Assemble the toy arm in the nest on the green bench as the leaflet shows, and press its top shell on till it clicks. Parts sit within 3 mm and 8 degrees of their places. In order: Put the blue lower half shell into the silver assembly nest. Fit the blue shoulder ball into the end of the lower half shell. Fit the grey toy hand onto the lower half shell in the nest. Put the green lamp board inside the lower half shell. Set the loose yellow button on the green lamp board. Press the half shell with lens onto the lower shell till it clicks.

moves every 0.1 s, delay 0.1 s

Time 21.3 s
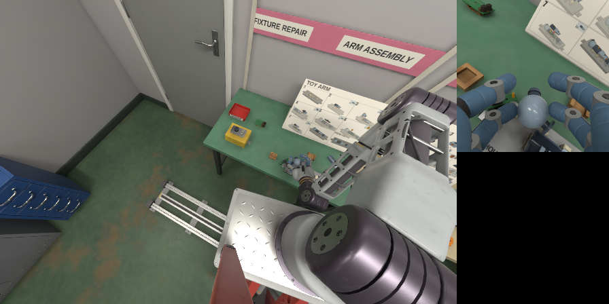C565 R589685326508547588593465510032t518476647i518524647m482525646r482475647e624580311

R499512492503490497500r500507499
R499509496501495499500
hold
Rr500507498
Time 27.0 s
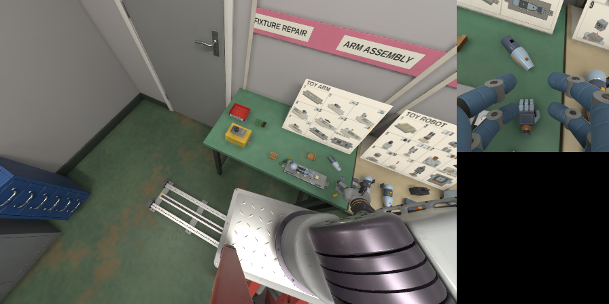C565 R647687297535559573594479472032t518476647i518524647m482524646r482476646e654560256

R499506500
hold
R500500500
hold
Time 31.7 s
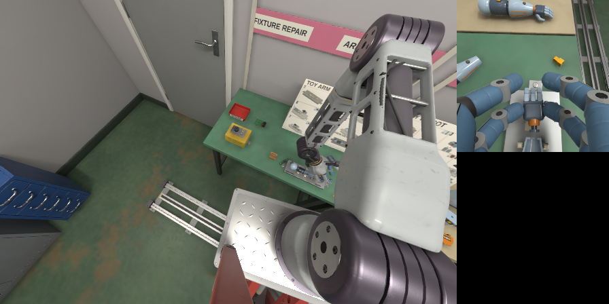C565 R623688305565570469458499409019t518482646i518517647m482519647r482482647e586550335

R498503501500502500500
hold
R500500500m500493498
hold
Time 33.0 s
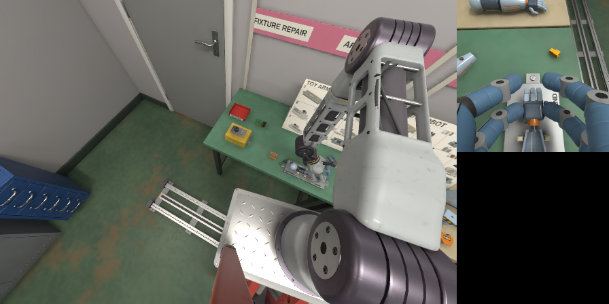C565 R622690305563570467454500411019t518482646i518517647m482518647r482482647e585552335

R499502501499501499500
R498503501499501498500
R498505501499501497500
R499505500m500492497
R500505500r500508498
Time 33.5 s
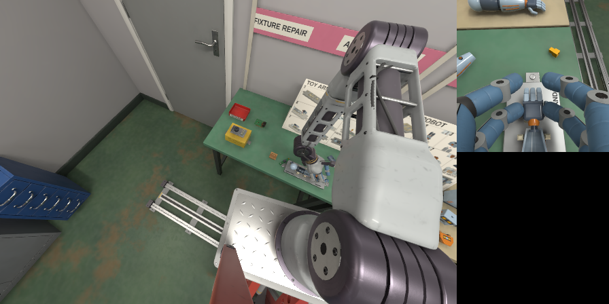C565 R621691305565568465453500412019t518482646i518517647m482518647r482481647e584554336

R500503500
R500503500
hold
hold
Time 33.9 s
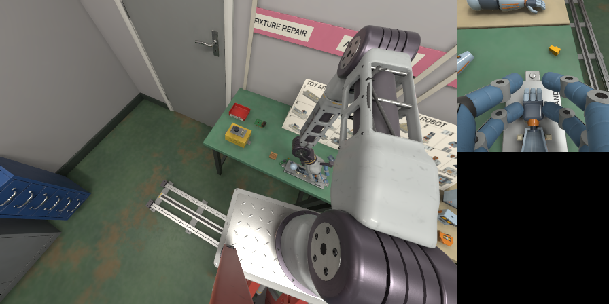C565 R621692305565567465453500412019t518482646i518517647m482518647r482481647e583556337

R500501500
hold
Rr500509498
hold
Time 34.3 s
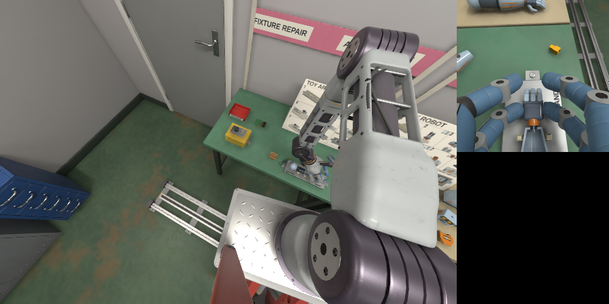C565 R621693305565567465453500412019t518482646i518517647m482518646r482481647e583556337

Rr500509497
R499500500t500498500i500502500m500494498r500507497
R500500500t500495500i500506500m500498498r500503497
R500501500t500493500i500508500m500501498r500500498
Ri500506500m500502498r500498498
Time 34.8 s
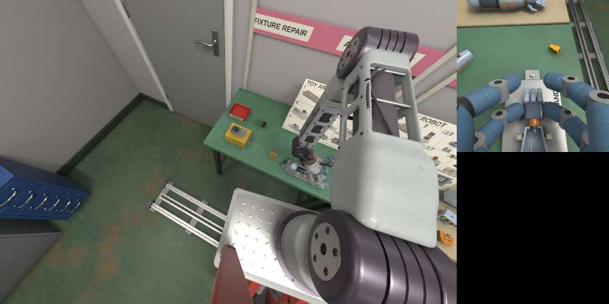C565 R621693305565568465453500412025t518479647i518520647m482519646r482481646e583556337

Rm500502499r500497499
Rm500503500r500497500
Rm500504501r500496501
Rm500504502r500496502
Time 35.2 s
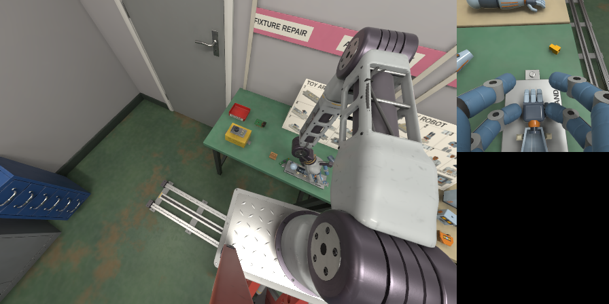C565 R621693305565568465453500412034t518475647i518525647m482522645r482479645e583556337

hold
hold
R500489500500499500500
R497478502499497500500t500502500i500498500m500498500r500502500
R484475511498489501500t500505500i500495500m500495500r500505500
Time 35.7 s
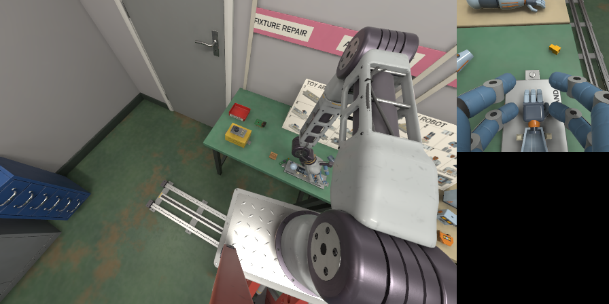C565 R621692305565567465453500412034t518475647i518525647m482525647r482475647e583555336

R470480521497481502500m500495500
R459488528496473502500t500505500i500495500m500495500r500505500
R455495530495468501500t500505500i500495500m500495500r500505500
R454500531495465501500t500504499i500494498m500494498r500506498
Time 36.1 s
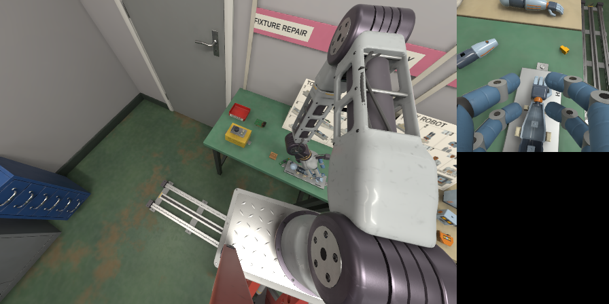C565 R611683313570568479475496403025t518480646i518520647m482521647r482480647e569547339

R455501531495465501500t500513495i500480492m500480492r500520492
R456501530495466500500t500501500i500499500m500499500r500501500
R456503529495468499500t500506498i500491497m500491497r500509497
R463511524496474499500t500494503i500509504m500508504r500491504
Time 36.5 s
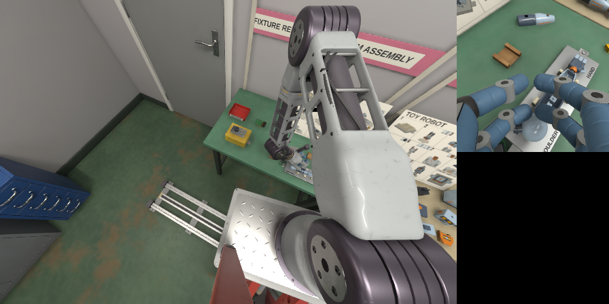C565 R593683326573568509523488403002t518490644i518507643m482508643r482493643e547548341

R473519518497481500500
R486523510498488500500m500507503
R494521504499493500500
R499514500
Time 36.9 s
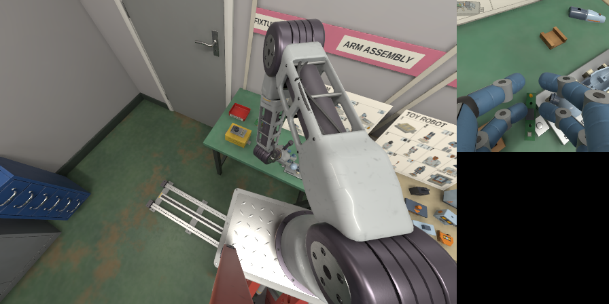C565 R581690334568568526549484414015t518484647i518515646m482515646r482485646e535555341

hold
hold
hold
R501500500499501498500
